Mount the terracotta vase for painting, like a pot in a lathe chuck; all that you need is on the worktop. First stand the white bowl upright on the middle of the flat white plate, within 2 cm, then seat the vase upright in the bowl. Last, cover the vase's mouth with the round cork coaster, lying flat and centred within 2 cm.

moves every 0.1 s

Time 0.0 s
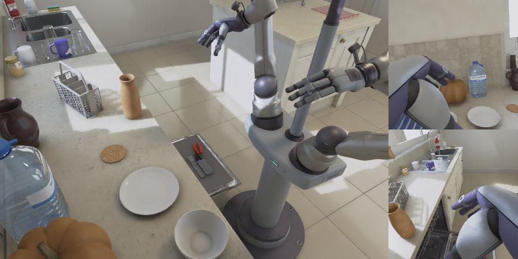C541 R514609501443577473461504592106t516488636i528615637m505616638r482616634 L571600402430570516564550558106t517512636i528385637m506384638r482384634

Li500501500r500501500
L495498497t500494501i499506501m500506500r501506500
L486495493499499500500t500489501i499511501m500512500r501512500
L474496487498496498500t500489501i499513500m500512500r501512500
L463502481497492495500t500488500i499511500m500512500r501512500
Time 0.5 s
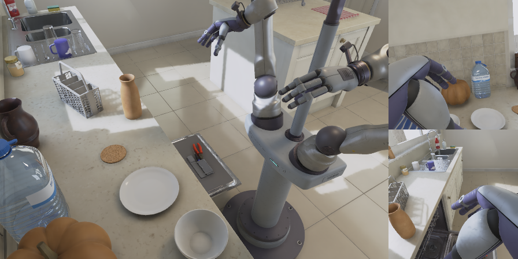C541 R514609501443578473461504592106t516488636i528615637m506616638r482616634 L565599398431571514563550559091t517502637i527396638m506394638r483394634

L457510478496488494500t500489500i499510500m500512500r501512500
L455520478496486493500t500489500i499512500m500512500r501512500
L457527480495486492500t500488500i499511500m500512500r501512500
L459531481495486492500t500490500i499509500m500505500r500505500
L460533482495486492500t500497500m500505500r500505500
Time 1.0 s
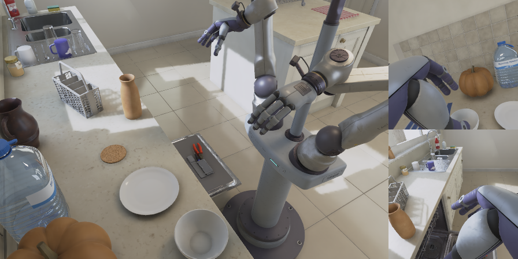C541 R514609501443577473462504592106t516488636i528615637m505616638r482616634 L540613385443582490554546571056t517485637i526413638m505411638r485411634

L460535482494486492500t500498500m500503500
L462537483494486492500i500502500m500502500
L464538484495486492500t500492499i500506499m500503499
L466541485495486492500t500499500i500501500m500501500
L469544486495486492500t500499500i500499500
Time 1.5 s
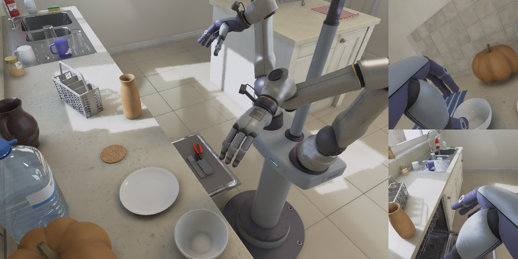C541 R514609501443577473462504592106t516488636i528615637m506616638r482616634 L521635376462587469542546578049t517481637i525417638m505414638r485413634

L473547487495486491500t500502500
L476548487494486491500
L481546487495487493500
L486541485496490495500
L490532486498494496500
